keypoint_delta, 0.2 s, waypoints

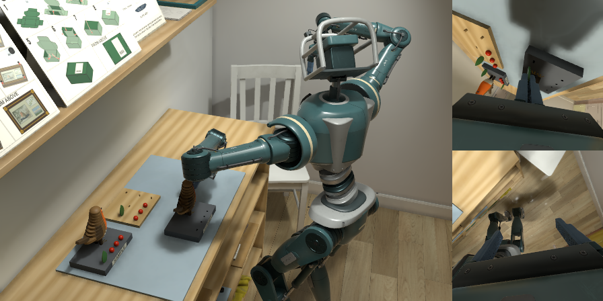R 397 792 1907, 0 100 0, 68 0 73, 110. L -108 1047 1404, -42 74 -53, 90 27 -34, 3. Base. Camera 1979, 1 53 85, 100 -2 0

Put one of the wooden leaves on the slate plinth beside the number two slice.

R500500500 L502509500496499503504502500
